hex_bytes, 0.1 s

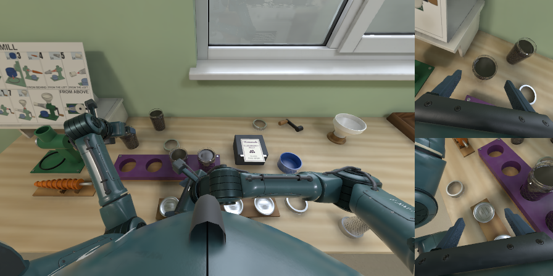R -89 460 187, -60 78 19, 31 0 95, 86. L -342 435 433, -11 75 65, 99 0 17, 92. Base. Head 0 47. Camera 563, 0 73 68, 100 0 0

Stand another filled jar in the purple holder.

7F97F68468148007EA389800800800800800800295800800800800800
